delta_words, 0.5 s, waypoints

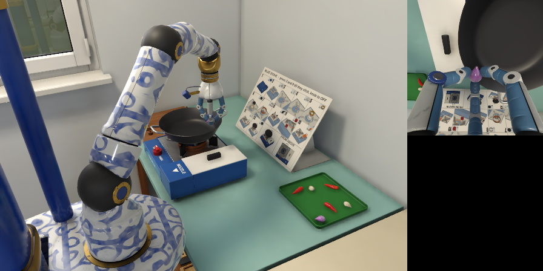R 3 537 1056, 0 100 -1, 7 1 100, 18, tips 0 -16 146, 15 9 146, -15 9 146. Base. Camera 738, -2 50 87, 100 5 0

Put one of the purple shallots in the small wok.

R left 40 down 65 away 30 tipaway 0 close 15t500507497i492494496m508495496 B500500500
